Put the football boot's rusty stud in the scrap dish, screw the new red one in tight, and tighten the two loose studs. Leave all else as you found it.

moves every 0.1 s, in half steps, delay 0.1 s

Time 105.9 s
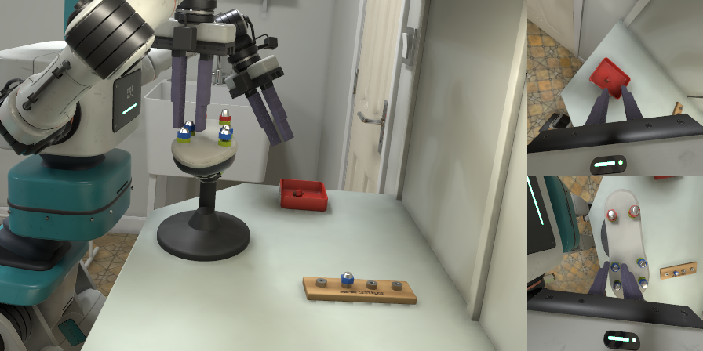C516 R474560519500600500600500491028e457518450 L517580595549586487562455436030e468533677

R500500500500396500500e502502501
R500498500500396500500e502500501
R500500500500396500500e499498502
R500500500500396500500e499498502
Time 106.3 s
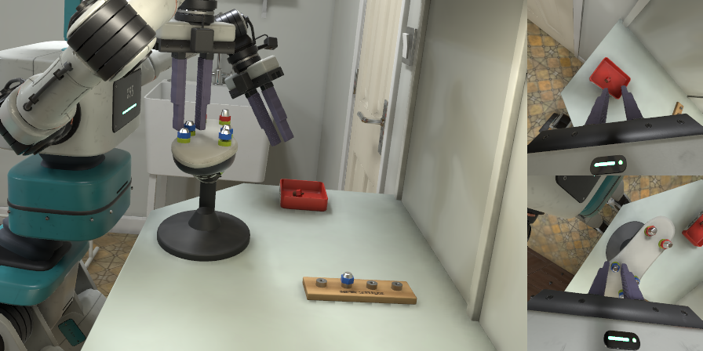C516 R474560519500600500582500557028e457519450 L517580595549586487562455436030e468533677

R500500500500394500500e499498502
R500500500500394500500e499498502
R500500500500396500500e503502500
R500500500498396499500e500498500
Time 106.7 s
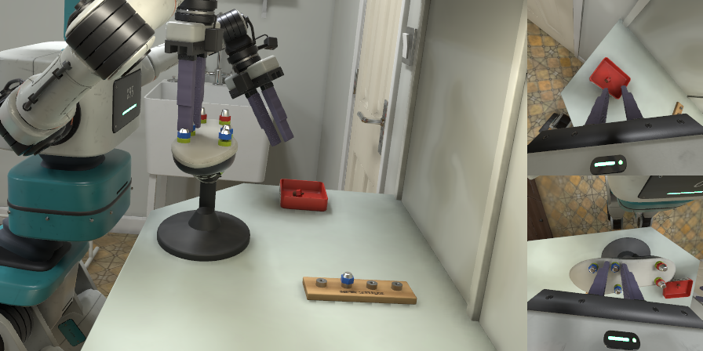C516 R474560519500600500515500599028e456518450 L517580595549586487562455436030e468533677

R500502500498396499500e502500501
R500500500500396500500e503502500
R500500500500402500500
R500500500500440500500e508510499
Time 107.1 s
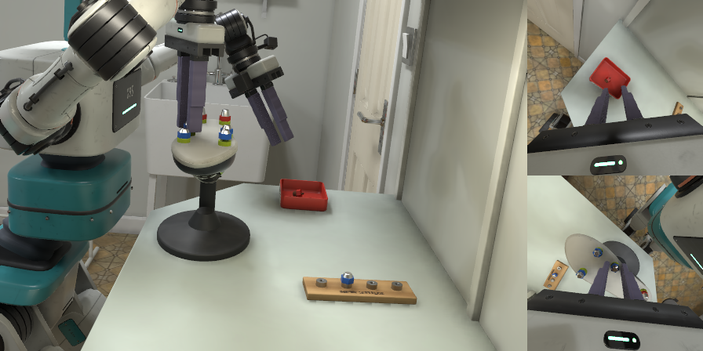C516 R474560519500600500440500580028e457519450 L517580595549586487562455436030e468533677

R500500500500480500500
R500498500
R500500500500502500483
hold
